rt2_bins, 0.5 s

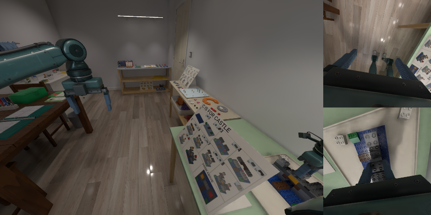R 252 -642 107, 0 0 -100, -6 -100 0, 30. L 533 184 345, 0 0 -100, 0 -100 0, 110. Base. Camera 118 -17 570, 85 -16 -51, -19 -98 0

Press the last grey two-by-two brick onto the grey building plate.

0 129 127 122 128 128 128 254 128 128 128 128 128 128 0 128 128 128
